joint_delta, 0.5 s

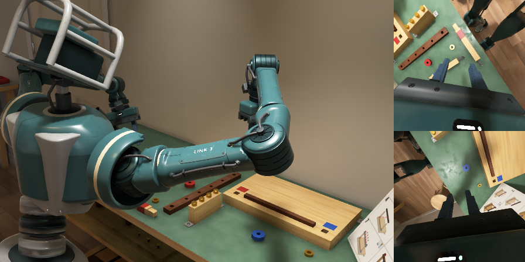R joints 132 63 -105 102 -67 108 145, 398 -329 332, -1 0 -100, 97 -25 -1, 29. L joints 119 61 -112 126 118 -66 97, 350 156 199, -5 -40 -92, -65 71 -27, 47. Torso joints 364. Base. Camera -477 -886 764, 70 62 -36, 67 -74 2

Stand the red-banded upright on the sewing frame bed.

R499501499502499498500500 L273518390550450902762492 T502 B500500500
